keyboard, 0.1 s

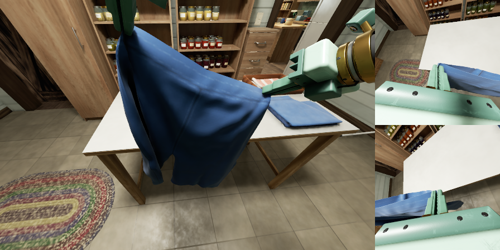R 202 147 283, -37 68 64, 91 40 9, 3. L -97 15 248, -36 68 64, 91 40 9, 3. Base. Head -6 43. Camera 438, 0 68 73, 100 0 0

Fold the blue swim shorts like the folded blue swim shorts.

R> f2 w11 x2 L> f4 w11 l1 x3
